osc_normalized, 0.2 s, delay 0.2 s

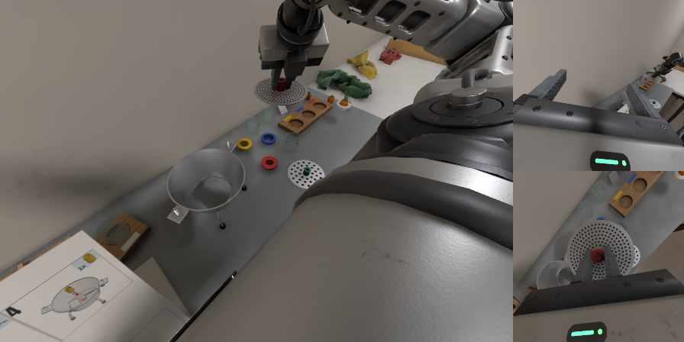R 342 -393 304, 36 -28 -89, -61 -79 1, 21. L 280 340 560, 74 -67 -8, -67 -73 -16, 110. Base. Head -46 52. Camera 92 -54 513, 43 -44 -79, -72 -70 0

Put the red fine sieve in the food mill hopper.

[0.054, 0.233, -0.079, 0.010, -0.005, 0.450, 0.80, 0.000, 0.000, 0.000, 0.000, 0.000, 0.000, -1.00, 0.000, 0.000, 0.000, 0.000, 0.000]
